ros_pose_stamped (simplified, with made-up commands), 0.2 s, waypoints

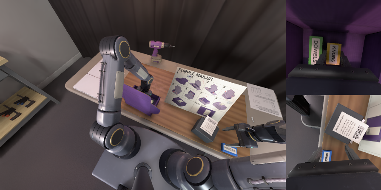R 320 -393 125, -6 25 -97, 98 21 0, 75. L 397 183 39, -26 3 -97, 12 99 0, 42. Base. Camera 36 26 760, 48 21 -85, 39 -92 0
right_pose: {position: {x: 0.3201, y: -0.3927, z: 0.1252}, orientation: {x: -0.622, y: -0.772, z: -0.082, w: 0.103}}
right_gripper: {position: 0.0755}
left_pose: {position: {x: 0.3973, y: 0.1829, z: 0.0394}, orientation: {x: -0.058, y: -0.990, z: -0.009, w: 0.132}}
left_gripper: {position: 0.0421}
base: {forward: 0.0000, left: 0.0000, turn_left: 0.000}

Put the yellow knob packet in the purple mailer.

right_pose: {position: {x: 0.2912, y: -0.4787, z: 0.0907}, orientation: {x: -0.693, y: -0.709, z: -0.092, w: 0.093}}
left_pose: {position: {x: 0.3943, y: 0.1627, z: 0.0348}, orientation: {x: -0.051, y: -0.990, z: -0.007, w: 0.131}}
left_gripper: {position: 0.0409}
base: {forward: 0.0000, left: -0.0001, turn_left: 0.000}
